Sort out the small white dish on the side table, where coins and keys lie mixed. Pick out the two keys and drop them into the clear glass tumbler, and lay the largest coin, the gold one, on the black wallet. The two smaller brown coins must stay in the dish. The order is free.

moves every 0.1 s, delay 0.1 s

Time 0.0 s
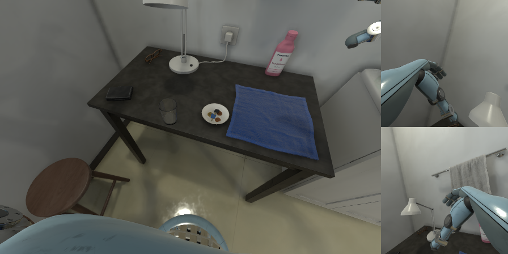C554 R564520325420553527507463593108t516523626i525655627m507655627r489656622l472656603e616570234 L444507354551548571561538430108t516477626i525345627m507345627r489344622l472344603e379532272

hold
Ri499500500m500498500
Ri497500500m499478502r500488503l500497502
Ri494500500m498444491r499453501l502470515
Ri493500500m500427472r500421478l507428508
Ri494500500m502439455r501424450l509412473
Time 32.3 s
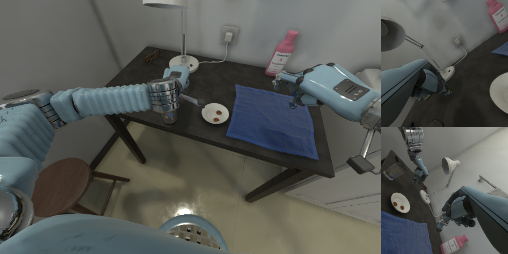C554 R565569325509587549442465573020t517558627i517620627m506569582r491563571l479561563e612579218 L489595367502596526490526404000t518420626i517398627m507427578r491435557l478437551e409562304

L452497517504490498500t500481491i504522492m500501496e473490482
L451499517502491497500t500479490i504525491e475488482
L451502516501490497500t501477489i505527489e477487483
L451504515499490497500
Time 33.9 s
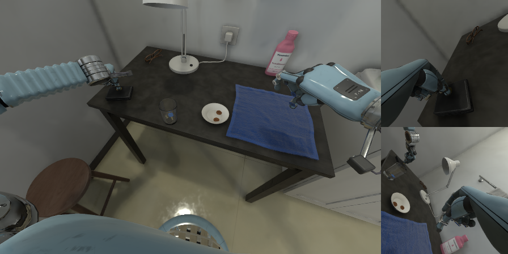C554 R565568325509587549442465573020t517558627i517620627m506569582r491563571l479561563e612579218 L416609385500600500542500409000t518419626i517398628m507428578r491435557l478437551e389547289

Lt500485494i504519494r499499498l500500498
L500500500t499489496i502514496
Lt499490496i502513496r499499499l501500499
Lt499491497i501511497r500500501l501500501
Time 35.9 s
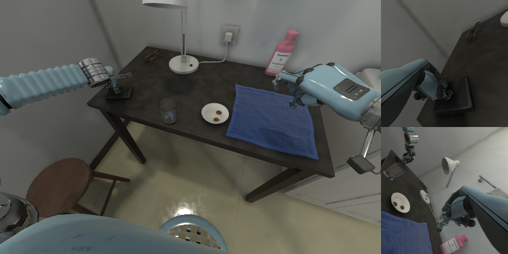C554 R565568325509587549442465573020t517558627i517620627m506569582r491563571l479561563e612579218 L415611385500600500542500409000t515430626i516395627m507431581r491437571l479439563e389548289

L500502499t500500501
L500496499i499498501
L500488498501500500500t500503503i499492501
L499475494506500499500t501514502i500484500
L497468487510500498500t501509500i500487499
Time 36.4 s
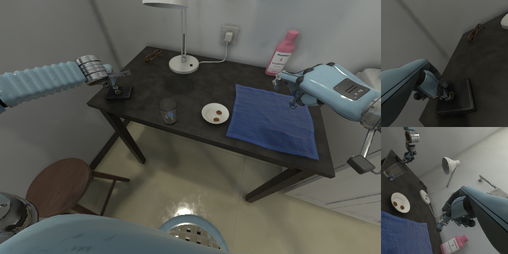C554 R565568325509587549442465573020t517558627i517620627m506569582r491563571l479561563e612579218 L415606384500600504542503409010t515435629i515387628m507431582r491437571l479439563e387545286

L495469475512500498500t501506499i501493499e483468473
L493475464512499498500t501500498e483460468
L494479460511500497500t500499498
L495483463510500498500
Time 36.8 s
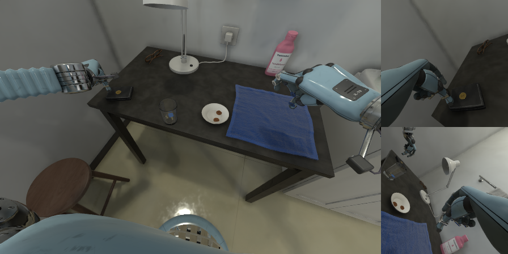C554 R565569325509587549442465573020t517558627i517620627m506569582r491563571l479561563e612579218 L412594371504597522543519412022t517443628i516379627m507430582r491437571l479439563e380529274

L497488472507500498500
L498493481504501498500t499499500
L498497491502500499500
hold
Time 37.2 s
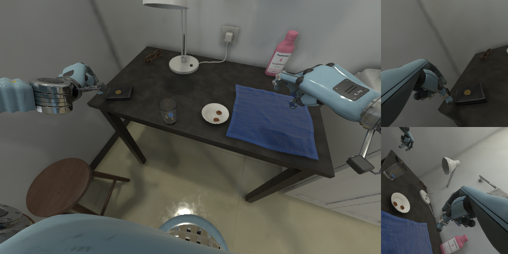C554 R565569325509587549442465573020t517558627i517620627m506569582r491563571l479561563e612579218 L411590363506595531543525413022t517443628i516379627m507430582r491437571l479439563e380518269

L500500500
hold
hold
hold
hold
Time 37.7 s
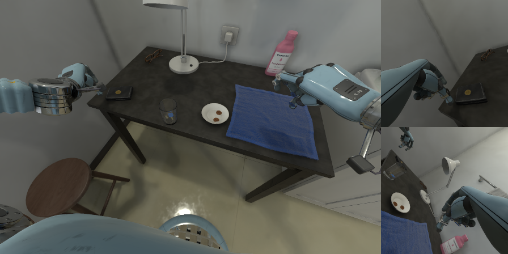C554 R565569325509587549442465573020t517558627i517620627m506569582r491563571l479561563e612579218 L411590363506595530543525413022t517443628i516379627m507430582r491437571l479439563e381518269

L499499499
hold
L499500500
hold
hold
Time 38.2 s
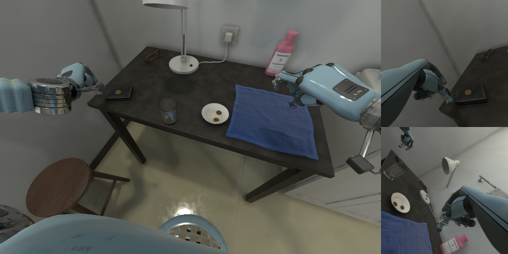C554 R565569325509587549442465573020t517558627i517620627m506569582r491563571l479561563e612579218 L411590363506595530543525413022t517443628i516379627m507430582r491437571l479439563e381518269

hold
hold
hold
hold
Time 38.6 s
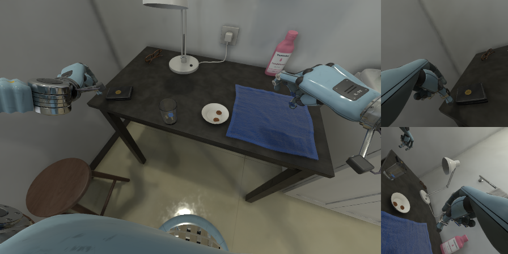C554 R565569325509587549442465573020t517558627i517620627m506569582r491563571l479561563e612579218 L411590363506595530543525413022t517443628i516379627m507430582r491437571l479439563e381518268

hold
hold
hold
hold
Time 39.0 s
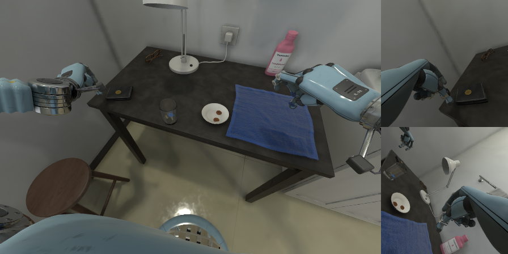C554 R565569325509587549442465573020t517558627i517620627m506569582r491563571l479561563e612579218 L411590363506595530543525413022t517443628i516379627m507430582r491437571l479439563e381518268

done
